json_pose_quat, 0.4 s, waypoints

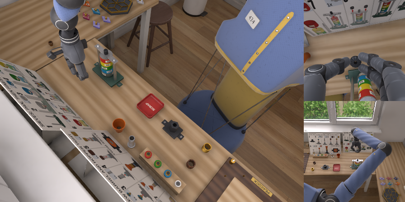R 817 -218 898, 0 0 -100, 7 -100 0, 18, tips 0 -21 176, 15 18 178, -15 21 178. Base. Camera 894 359 1621, -33 -41 -85, -87 48 11
{"arm": {"position": [0.817, -0.218, 0.898], "rotation": [0.000, -0.999, -0.036, -0.002], "gripper": 0.018, "thumb": [0.000, -0.021, 0.176], "index": [0.015, 0.018, 0.178], "middle": [-0.015, 0.021, 0.178]}, "base": [0.000, 0.000, 0.000]}

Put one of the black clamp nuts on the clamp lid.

{"arm": {"position": [0.746, -0.228, 0.951], "rotation": [0.002, -0.971, -0.240, 0.003], "gripper": 0.003, "thumb": [0.000, -0.015, 0.175], "index": [0.015, 0.013, 0.177], "middle": [-0.015, 0.016, 0.177]}}
